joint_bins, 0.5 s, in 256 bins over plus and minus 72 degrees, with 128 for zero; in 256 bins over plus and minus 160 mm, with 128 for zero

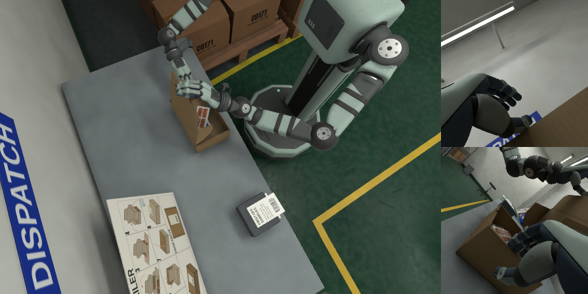R joints 81 27 37 39 -58 -58 -64, 577 -139 73, 4 49 -87, 4 87 49, 35, tips 12 15 105, 18 62 105, 3 64 106, -10 64 102. L joints 69 27 88 86 -51 13 -119, 654 5 310, 86 -49 -13, -11 7 -99, 27, tips 13 -23 104, 17 -62 106, 4 -62 105, -10 -63 102. Torso joints 725. Base. Camera 754 396 977, -17 -26 -95, -88 48 3

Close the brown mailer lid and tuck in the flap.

127 128 129 127 129 127 128 63 128 128 128 128 128 128 128 128 128 128 128 128 121 128 124 133 111 122 118 137 128 133 128 128 128 128 128 128 128 128 128 128 128 128 128 128
